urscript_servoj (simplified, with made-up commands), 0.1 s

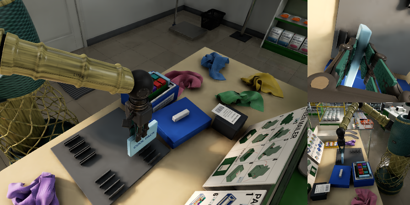R joints 129 30 36 91 -53 -63 -25, 817 -232 145, 0 0 -100, -88 48 0, 20. Torso joints 597. Base. Camera 968 -676 756, -16 70 -69, 96 28 6
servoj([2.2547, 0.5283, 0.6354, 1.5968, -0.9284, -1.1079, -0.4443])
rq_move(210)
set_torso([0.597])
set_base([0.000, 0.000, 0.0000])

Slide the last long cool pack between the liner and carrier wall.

servoj([2.3007, 0.5215, 0.6600, 1.5811, -0.9002, -1.1654, -0.4485])
rq_move(232)
set_torso([0.598])
set_base([0.000, 0.000, 0.0002])
